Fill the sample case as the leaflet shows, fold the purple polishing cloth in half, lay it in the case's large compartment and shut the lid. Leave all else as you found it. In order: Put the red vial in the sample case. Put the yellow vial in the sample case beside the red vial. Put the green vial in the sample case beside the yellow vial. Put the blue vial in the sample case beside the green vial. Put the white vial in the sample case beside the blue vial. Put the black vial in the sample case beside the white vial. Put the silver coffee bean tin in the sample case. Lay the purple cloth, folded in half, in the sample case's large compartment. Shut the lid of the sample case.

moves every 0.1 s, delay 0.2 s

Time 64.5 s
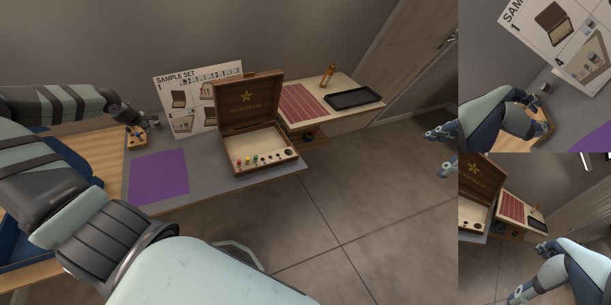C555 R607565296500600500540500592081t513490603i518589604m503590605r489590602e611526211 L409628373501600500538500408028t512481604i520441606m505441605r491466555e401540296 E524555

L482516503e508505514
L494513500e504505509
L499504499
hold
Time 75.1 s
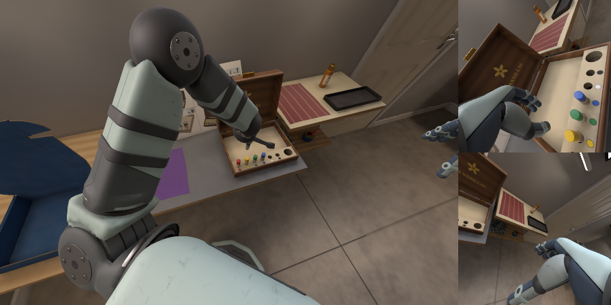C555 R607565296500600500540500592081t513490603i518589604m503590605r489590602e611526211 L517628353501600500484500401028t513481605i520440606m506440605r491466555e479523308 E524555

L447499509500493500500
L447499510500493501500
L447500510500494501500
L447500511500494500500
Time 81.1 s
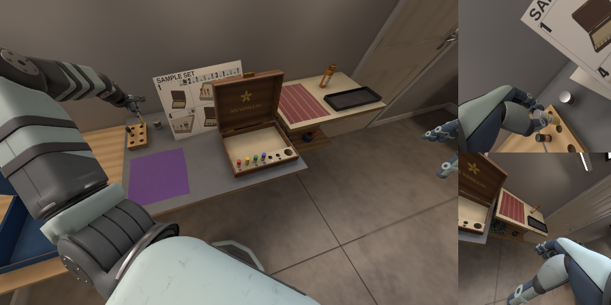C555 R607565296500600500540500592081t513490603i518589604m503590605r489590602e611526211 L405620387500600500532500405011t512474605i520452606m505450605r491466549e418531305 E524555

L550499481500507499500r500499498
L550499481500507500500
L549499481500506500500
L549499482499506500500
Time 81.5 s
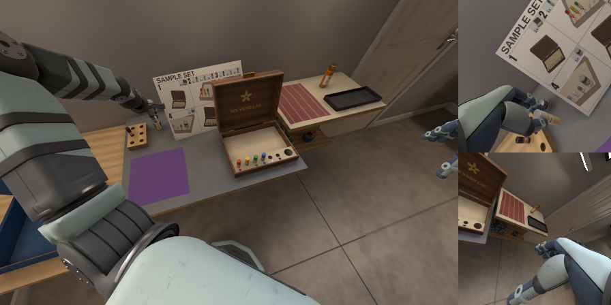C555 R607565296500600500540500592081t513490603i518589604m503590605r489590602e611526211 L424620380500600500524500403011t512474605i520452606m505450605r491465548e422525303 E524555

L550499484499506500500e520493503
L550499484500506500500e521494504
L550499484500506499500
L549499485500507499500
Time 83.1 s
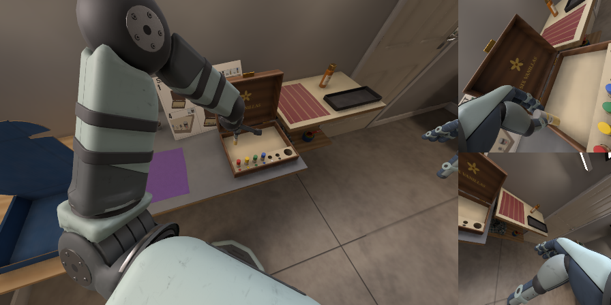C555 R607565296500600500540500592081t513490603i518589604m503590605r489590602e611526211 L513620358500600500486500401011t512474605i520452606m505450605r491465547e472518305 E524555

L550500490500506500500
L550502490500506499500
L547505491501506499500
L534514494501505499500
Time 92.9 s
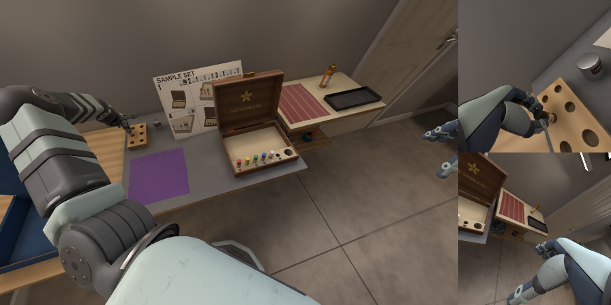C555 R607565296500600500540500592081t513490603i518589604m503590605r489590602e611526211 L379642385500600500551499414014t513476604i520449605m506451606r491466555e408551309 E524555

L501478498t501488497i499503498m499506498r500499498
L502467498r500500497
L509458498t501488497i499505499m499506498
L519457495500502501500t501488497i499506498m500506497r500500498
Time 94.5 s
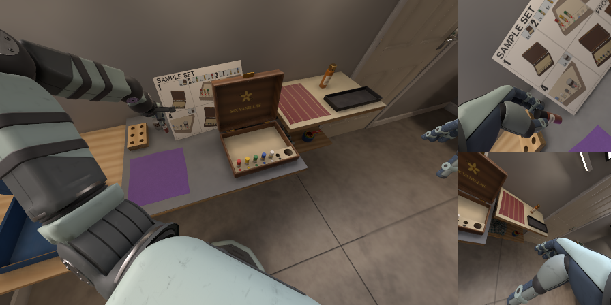C555 R607565296500600500540500592081t513490603i518589604m503590605r489590602e611526211 L433620376500600500528500404011t513475604i520451605m506452605r491464547e424524303 E524555

L551499489500507500500m499509496
L551499490500507500500
L551499490500508499500
L551499490500508500500
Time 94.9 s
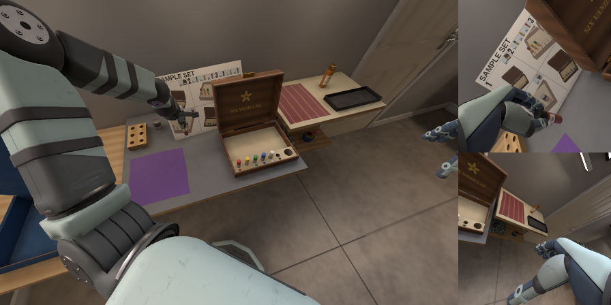C555 R607565296500600500540500592081t513490603i518589604m503590605r489590602e611526211 L456620372500600500517500402010t513475604i521451605m506452605r491464547e436521306 E524555

L551499490500507500500
L551499490500507499500
L551500490500507499500
L551500491500507500500
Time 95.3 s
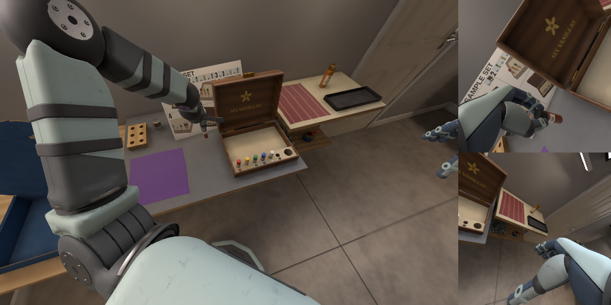C555 R607565296500600500540500591081t513490603i518589604m503590605r489590602e611526211 L481620367500600500505500400010t513475604i521451605m506452605r491464547e454519309 E524555

L551499491500507500500e533506501
L550499490500507500500
L550499491500507500500
L551499491500508499500
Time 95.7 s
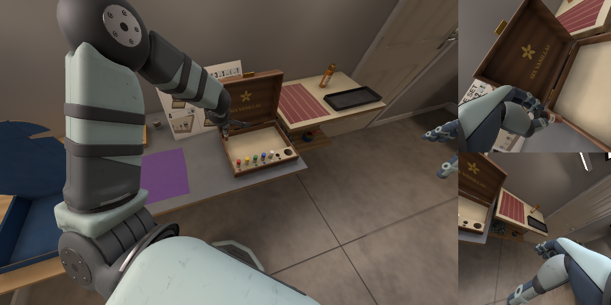C555 R607565296500600500540500592081t513490603i518589604m503590605r489590602e611526211 L502620364500600500495500400010t513475604i521451605m506452605r491464547e465520309 E524555

L551500490500508499500
L550499490500507500500
L550499491500507500500
L550500491500507499500
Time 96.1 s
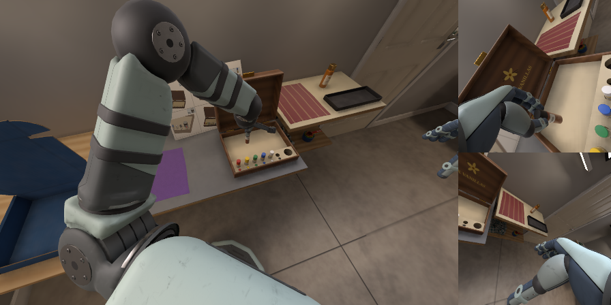C555 R607565296500600500540500591081t513490603i518589604m503590605r489590602e611526211 L524620360500600500484500401010t513475604i521451605m506452605r491464547e479523307 E524555

L550502491500507499500
L547505491500507500500
L536514493501505500500
L523522495501503499500t503483495m499509495
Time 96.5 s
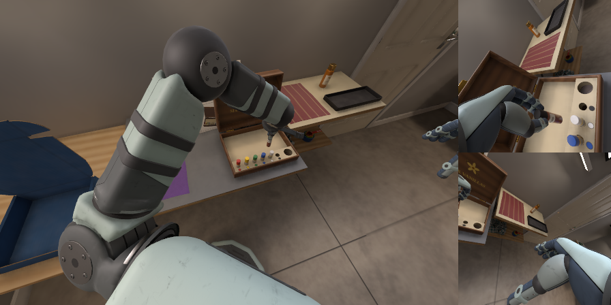C555 R607565296500600500540500591081t513490603i518589604m503590605r489590602e610526211 L547620356500600500474500404010t513475604i521451605m506452605r491464547e493529304 E524555

L510525497500502499500e510524509
L502523499e503522513
L498513500e501514509
hold
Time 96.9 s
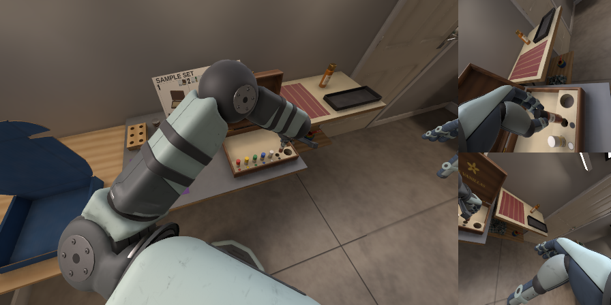C555 R607565296500600500540500591081t513490603i518589604m503590605r489590602e610526211 L559629354500600500468500405010t514475604i521451605m506452605r491464547e501538304 E524555

L498499499
hold
hold
hold
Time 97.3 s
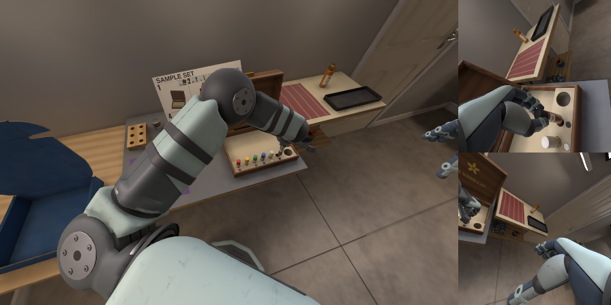C555 R607565296500600500540500592081t513490603i518589604m503590605r489590602e611526211 L559633354500600500468500405010t514475604i521451605m506453605r491464547e501542306 E524555

L497499501
L496499501t501484494
hold
hold
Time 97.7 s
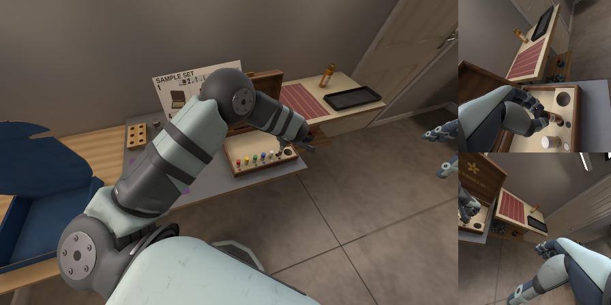C555 R607565296500600500540500592081t513490603i518589604m503590605r489590602e610526211 L559633354500600500468500405010t514475604i521451605m506453605r491464547e501542307 E524555

hold
L498503500501500502500
L497507500502500503500
L498509499
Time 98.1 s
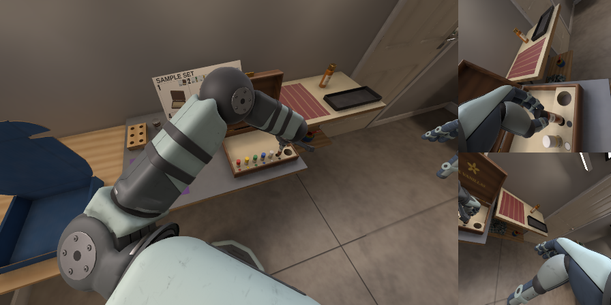C555 R607565296500600500540500592081t513490603i518589604m503590605r489590602e610526211 L559633354500600500468500405010t514475604i521451605m506453605r491464547e501541307 E524555

L498508499
hold
hold
hold
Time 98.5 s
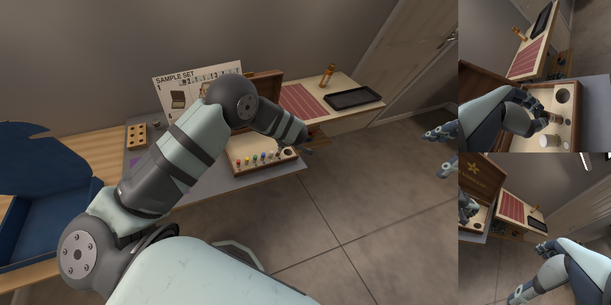C555 R607565296500600500540500592081t513490603i518589604m503590605r489590602e610526211 L558636355497600502468501405010t514475604i521451605m506453605r491464547e503544306 E524555

L499499499
hold
L499503500t500492498i499504499m499505498
L499508500t500499500i500501500m500501500
L498511499t500501500i500499500m500499500e500512506
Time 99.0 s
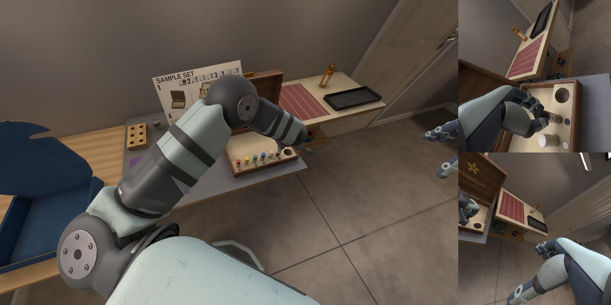C555 R607565296500600500540500592081t513490603i518589604m503590605r489590602e610526211 L558637355498600502468501405010t514475604i521451605m506453605r491464547e503544306 E524555

L498511499e499514508
L498508500500500500500t500500499i500499500m500499500e499511506
L499504499t500501500i500499500m500499500
L499500499t500504500i500494500m500494500
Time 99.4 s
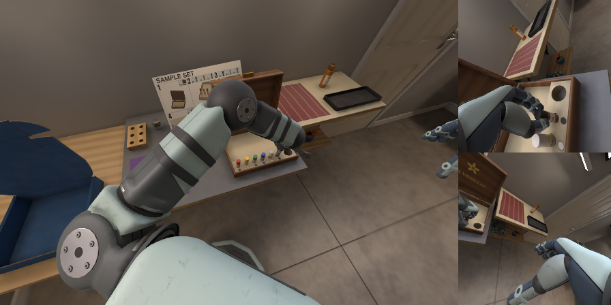C555 R607565296500600500540500592081t513490603i518589604m503590605r489590602e610526211 L558641355497600501468501405014t514477604i521450606m506451606r491464547e503548308 E524555

Lt500507500i499491499m500489499r500501504
Lt499505500i499492500r500502505
Lt499502500r500502506
L498497500t499499500i500499500m499498500r500501504
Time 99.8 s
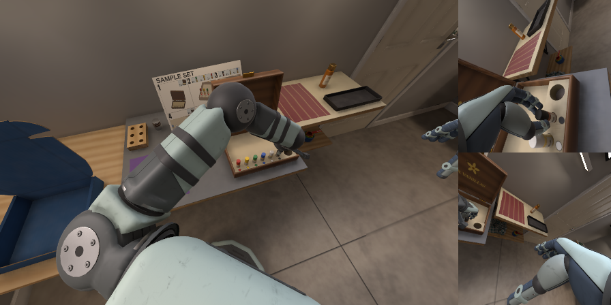C555 R607565296500600500540500592081t513490603i518589604m503590605r489590602e610526211 L558642355497600501468500405023t514480604i521445605m506446605r491464548e503549309 E524555

L498486500r500500503
L495475499t500501500i500498500m500498500
L481472497500499500500t500505500i500494500m500495500
L464475496500498500500t500508500i500491500m500492500r500500501
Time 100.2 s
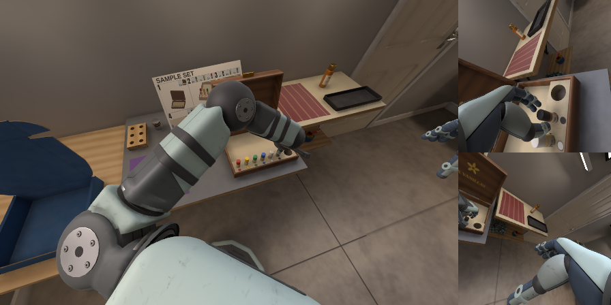C555 R607565296500600500540500592081t513490603i518589604m503590605r489590602e610526211 L558640355497600501468500405029t513482604i520441605m505440605r491466554e502547309 E524555

L452484495500497499500t500508500i500492500m500492500
L447494495500496499500
L445499495499496500500
L445500495499496500500
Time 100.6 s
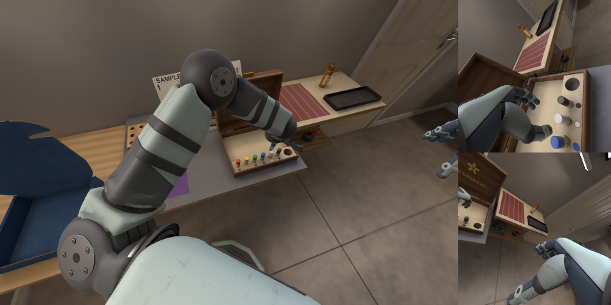C555 R607565296500600500540500592081t513490603i518589604m503590605r489590602e610526211 L545630354498600502471501404043t512488604i520433605m505432605r491466555e491535310 E524555

L446499494500497500500
L446499494500497500500
L445499495500496500500
L445499495500496500500e459495504
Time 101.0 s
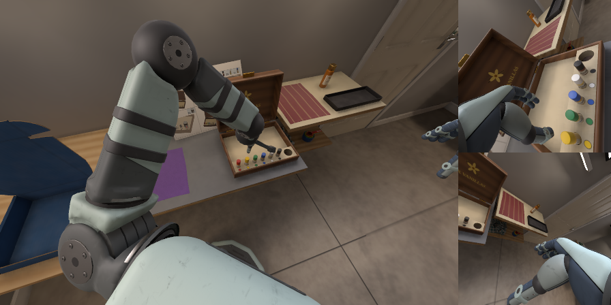C555 R607565296500600500540500592081t513490603i518589604m503590605r489590602e611526211 L521630351498600501476501403048t512491604i520431605m505430605r491466555e476528313 E524555

L446499495500496500500
L445500495500496500500
L445500495500497500500
L446499494499497500500
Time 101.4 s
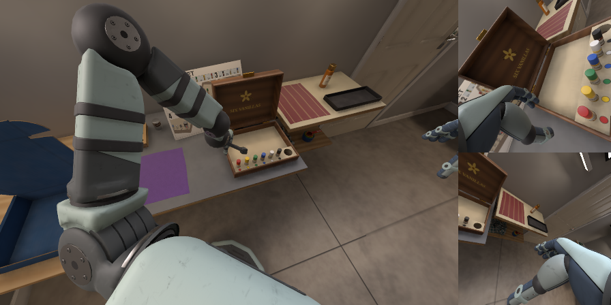C555 R607565296500600500540500592081t513490603i518589604m503590605r489590602e611526211 L498630349499600501482501402048t512491604i520431605m505430605r491466555e458524314 E524555

L446499495499496500500
L447499496500496500500
L447499498500496500500
L447499502500496500500
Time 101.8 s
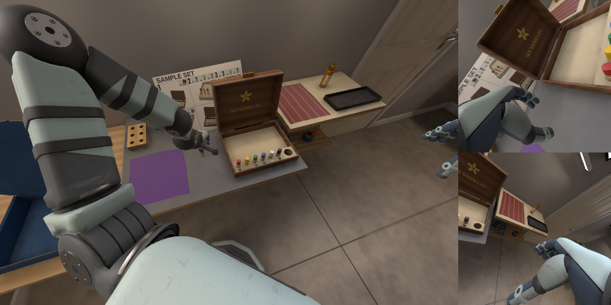C555 R607565296500600500540500592081t513490603i518589604m503590605r489590602e611526211 L474630347499600500487500401048t512491604i520431605m505430605r491466555e435525310 E524555

L448500508500496500500e455512471
L449501513500496500500e478500477
L451501520500495501500e500489488
L454500527500495501500e513488501
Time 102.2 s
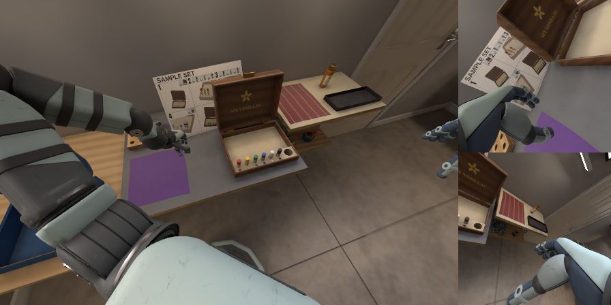C555 R607565296500600500540500592081t513490603i518589604m503590605r489590602e611526211 L452630349500600500493500400048t512491604i520431605m505430605r491466555e411530298 E524555

L459500533500495500500e520491512
L462500538500495500500e524497520
L467500542500496500500e519506523
L471499544500496500500e509514522
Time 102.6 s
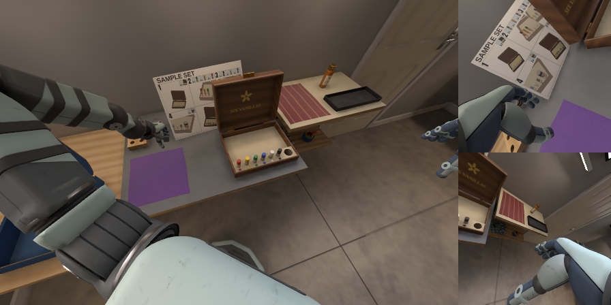C555 R607565296500600500540500591081t513490603i518589604m503590605r489590602e611526211 L431630361500600500500500400048t512491604i520431605m505430605r491466555e414526297 E524555

L473499545500496500500
L474500546501496500500
L475500547501496500500
L476501546501496500500
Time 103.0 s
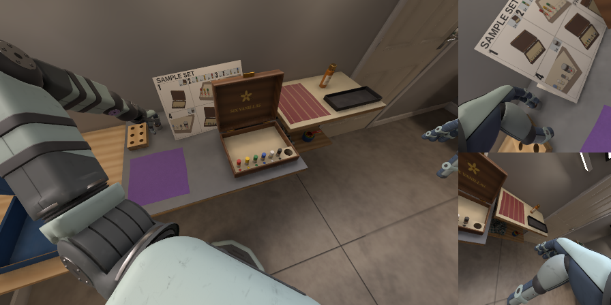C555 R607565296500600500540500592081t513490603i518589604m503590605r489590602e611526211 L418630380500600499505499400048t512491604i520431605m505430605r491466555e419531306 E524555

L479508539501497500500
L483515530501498500500
L490520517501498500500
L496520505
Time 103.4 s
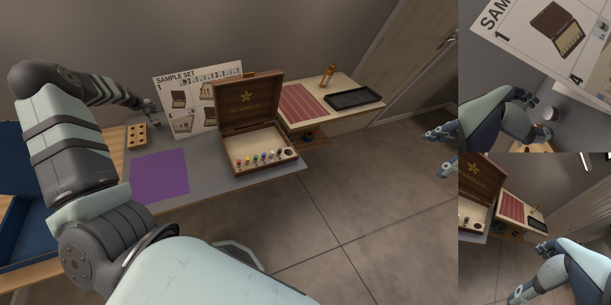C555 R607565296500600500540500592081t513490603i518589604m503590605r489590602e611526211 L407633401500600499511499401048t512491604i520431605m505430605r491466555e421549318 E524555

L499512499
hold
hold
hold
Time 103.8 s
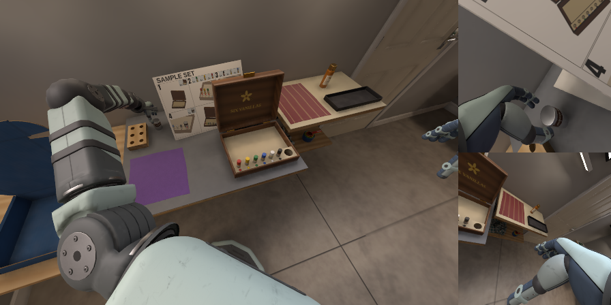C555 R607565296500600500540500592081t513490603i518589604m503590605r489590602e611526210 L405640404500600500512500401048t512491604i520431605m505430605r491466555e422554320 E524555

hold
hold
L502499499
L503498498
hold
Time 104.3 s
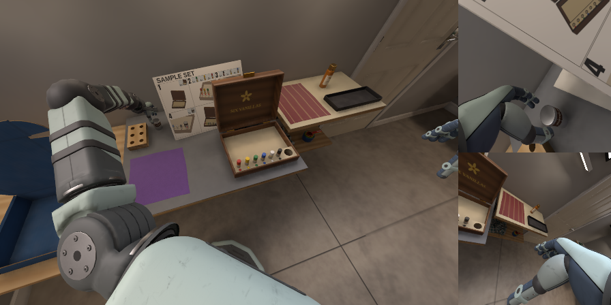C555 R607565296500600500540500592081t513490603i518589604m503590605r489590602e611526211 L405640404500600500512500401048t512491604i520431605m505430605r491466555e421554320 E524555

hold
hold
L500505500
L500510502
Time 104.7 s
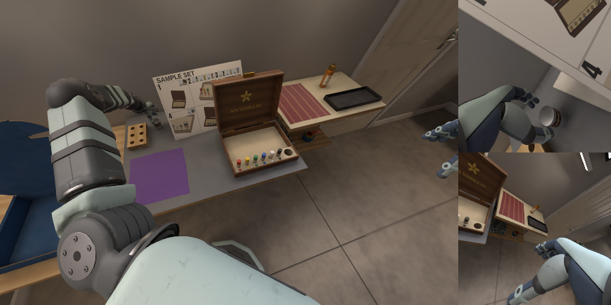C555 R607565296500600500540500592081t513490603i518589604m503590605r489590602e611526211 L406640404500600500512500401048t512491604i520431605m505430605r491466555e422554320 E524555

L500512502
L500511500t500497500i500502500m500501500
L500510499t500494500i500505500m500505500
L500508498t500491500i500509500m500508500
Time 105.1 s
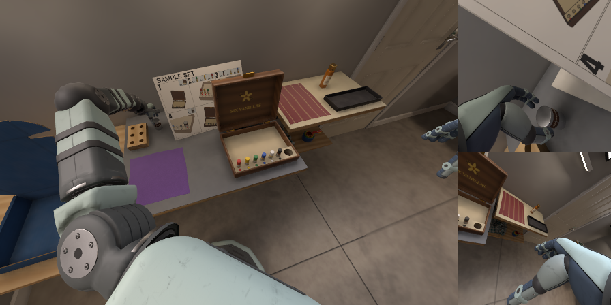C555 R607565296500600500540500592081t513490603i518589604m503590605r489590602e611526211 L406644405500600500512500401048t512491604i520431605m505430605r491466555e422558321 E524555

L500505498t500489500i500510500m500510500
Lt500499500i500501500m500500501
Lt501494499i499502499m500500499r500500499
Lt501487498i499505499m500503499r500500497
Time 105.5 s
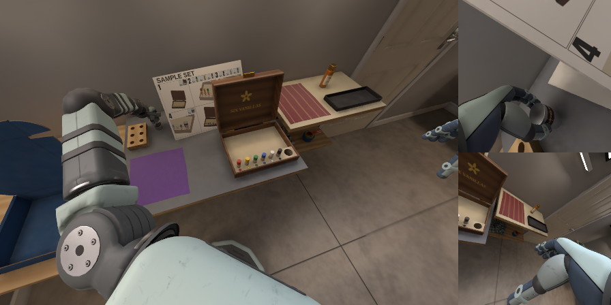C555 R607565296500600500540500592081t513490603i518589604m503590605r489590602e611526211 L406648405500600500512500401034t512484604i520438605m505437605r491466555e423561322 E524555

Lt501484497i499508499m500507498
L500495499i499508499
L500489499t501484496i499511498m500508498r500500498
L501477499r500500498
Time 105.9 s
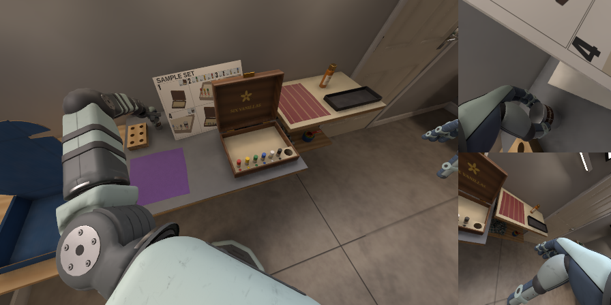C555 R607565296500600500540500592081t513490603i518589604m503590605r489590602e611526211 L406648405500600500512500401032t513482604i520437605m505437605r491466553e423561322 E524555

L502466498r500500498
L504455495500501500500r500500498
L507452489
L516463475500503500500t502483496r500499498
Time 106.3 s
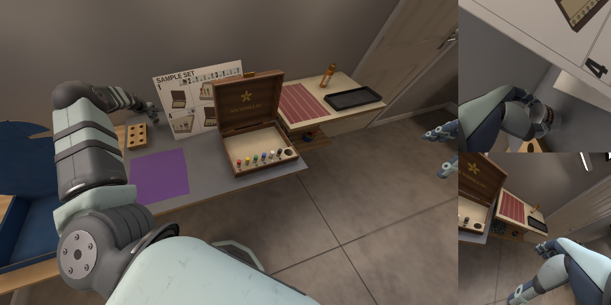C555 R607565296500600500540500592081t513490603i518589604m503590605r489590602e611526210 L406639405500600500512500401032t512482604i520438605m506438605r491466551e422554320 E524555

L523479461500504500500
L527489455500505500500
L528495453499505500500r500499498
L529499453499505500500
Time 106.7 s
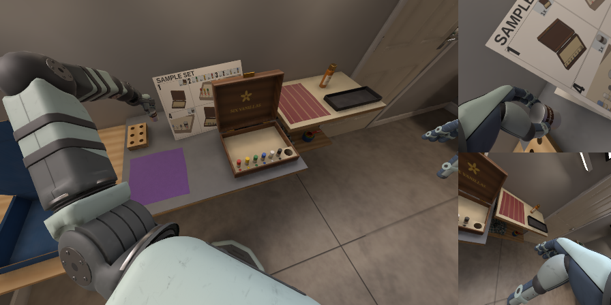C555 R607565296500600500540500592081t513490603i518589604m503590605r489590602e611526211 L412624395500600500508500400032t512482604i520438605m506438605r491465549e421536311 E524555

L530500454500505500500
L531499455500505500500e513477485
L532499456499505500500e529475492
L536499459499505500500e539477498
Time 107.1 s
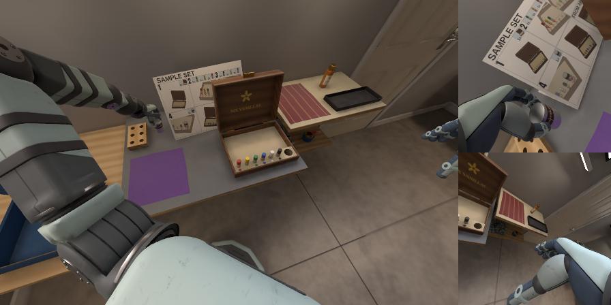C555 R607565296500600500540500592081t513490603i518589604m503590605r489590602e611526211 L424623376500600501501501400032t513482604i520438605m506438605r491464547e420525301 E524555

L540499463499505500500e534482498
L543499468499505499500e527488497
L545499473500506499500
L547500479500506500500
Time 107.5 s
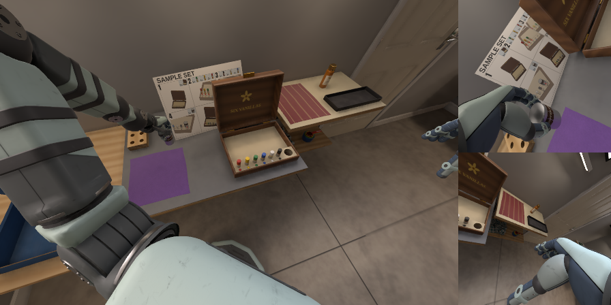C555 R607565296500600500540500591081t513490603i518589604m503590605r489590602e611526211 L440624358499600500493500400032t513482604i520438605m506438605r491464547e434515299 E524555

L550500485500506500500
L552499492500505500500
L552499497500505500500
L552500500500505499500
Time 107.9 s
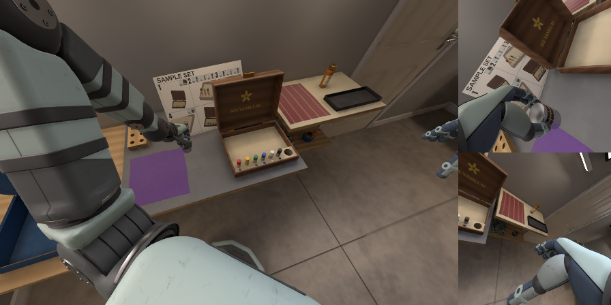C555 R607565296500600500540500592081t513490603i518589604m503590605r489590602e611526211 L461624349500600500485500401032t513482604i520438605m506438605r491464547e448511299 E524555

L552500503500505499500
L551499504500505500500
L551499505500505500500e531507499
L551499505500505499500e526509501
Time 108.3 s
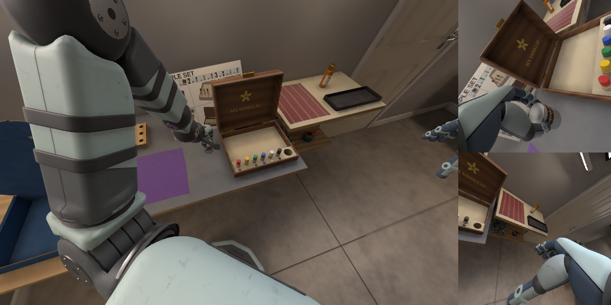C555 R607565296500600500540500591081t513490603i518589604m503590605r489590602e611526211 L484624349500600500477500403032t513482604i520438605m506438605r491464547e467512299 E524555

L551499505500505499500e527510499
L551500505500505500500e529512498
L552500505500505500500e528514499
L552499505501505500500e525515501
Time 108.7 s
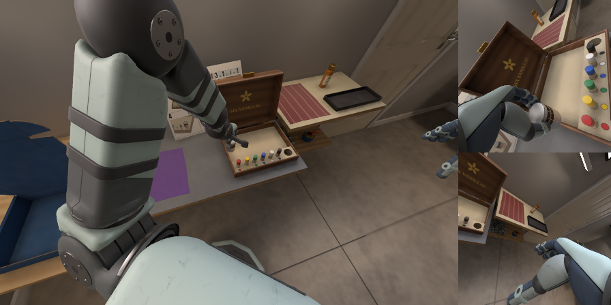C555 R607565296500600500540500592081t513490603i518589604m503590605r489590602e611526211 L508623352500600500470500405032t513482604i520438605m506438605r491464547e480515298 E524555

L551499505501505500500e517517507
L551500505500505499500e515519509
L551500505500505499500e516522511
L551499505500505500500e517524511
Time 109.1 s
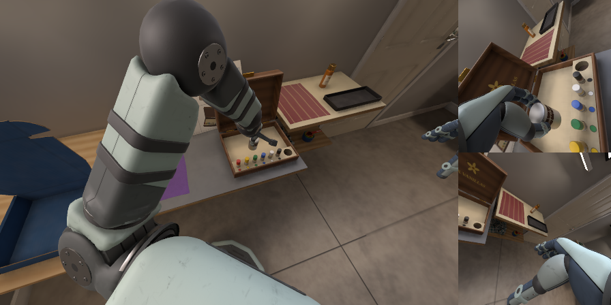C555 R607565296500600500540500591081t513490603i518589604m503590605r489590602e610526211 L534623354500600500462500407032t513482604i520438605m506438605r491464547e492523299 E524555

L551499505501505500500e518528511
L552501504501505499500e519533512
L549504505500504499500e521537509
L537513504500503500500e520539507
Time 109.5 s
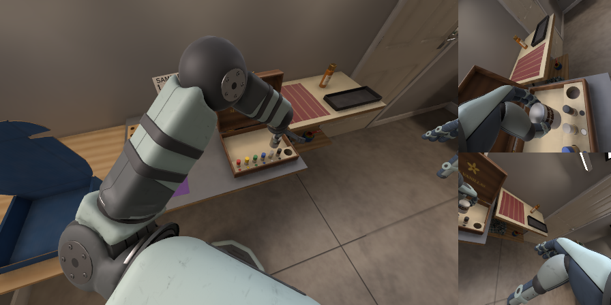C555 R607565296500600500540500592081t513490603i518589604m503590605r489590602e610526211 L557624357500600500455500410032t513482604i520438605m506438605r491464547e499535303 E524555

L524522502e516538506
L511525501501501499500
L503522500
L499512499
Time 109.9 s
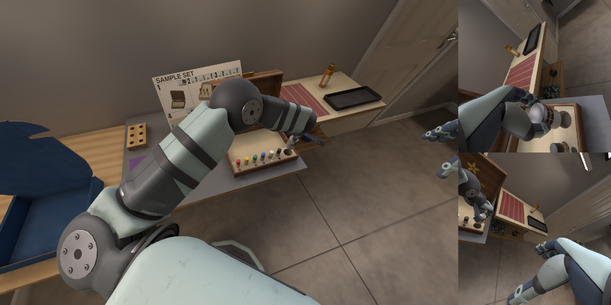C555 R607565296500600500540500592081t513490603i518589604m503590605r489590602e610526211 L571629358499600499452499412032t513482604i520438605m506438605r491464547e505547306 E524555

L498504499
hold
hold
hold
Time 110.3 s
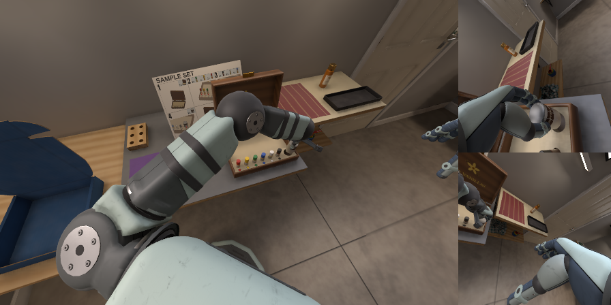C555 R607565296500600500540500592081t513490603i518589604m503590605r489590602e610526211 L572636358500600500452500412032t513482604i520438605m506438605r491464547e507552306 E524555

hold
L497498500
L496499500
hold
hold
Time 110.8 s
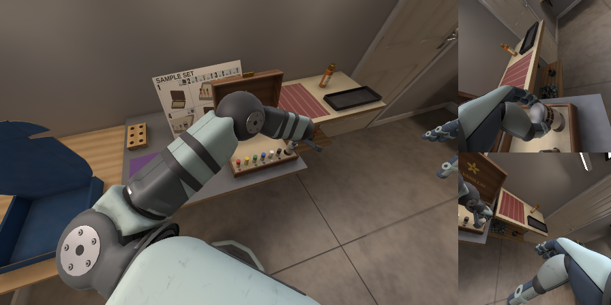C555 R607565296500600500540500592081t513490603i518589604m503590605r489590602e610526211 L572636358500600500452500412032t513482604i520438605m506438605r491464547e506552306 E524555

L498504499
L497509498
L498510498
L498507499
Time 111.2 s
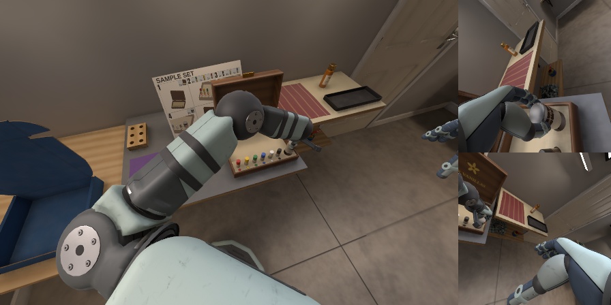C555 R607565296500600500540500592081t513490603i518589604m503590605r489590602e610526211 L572637358500600500452500412032t513482604i520438605m506438605r491464547e506552307 E524555

L498503499
hold
hold
L499505499t502487497i499508498m500505499
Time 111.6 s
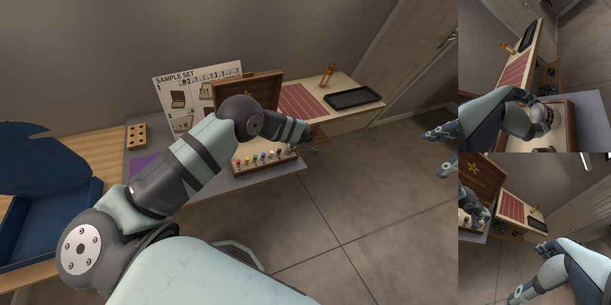C555 R607565296500600500540500592081t513490603i518589604m503590605r489590602e610526211 L571640358500600500452500412032t513482604i520438605m506438605r491464547e507554307 E524555

L499510499t501496500i500503500m500502500
L499512499t500501500i500499500m500499500e501515504
L498510500e498513505
L498506500i500499500m500499500e500510503
